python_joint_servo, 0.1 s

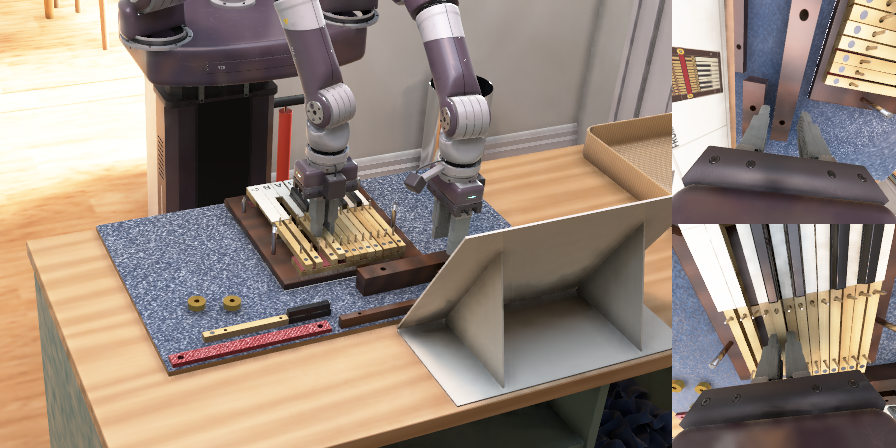R joints -22 42 30 78 0 30 22, 465 -28 923, 0 0 -100, 0 100 0, 11. L joints -5 63 12 54 0 52 95, 595 140 941, -1 0 -100, -100 1 1, 40. Torso joints 806. Base. Camera 1899 -732 1919, -76 39 -53, 42 91 6
right.servo_j([-0.379, 0.728, 0.530, 1.357, 0.004, 0.524, 0.377])
right.gripper.move(0.011)
left.servo_j([-0.094, 1.099, 0.213, 0.936, -0.004, 0.901, 1.661])
left.gripper.move(0.040)
torso.move(0.806)
base.move(0.000, 0.000, 0.000)

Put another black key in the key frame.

right.servo_j([-0.381, 0.730, 0.528, 1.355, -0.012, 0.529, 0.394])
right.gripper.move(0.026)
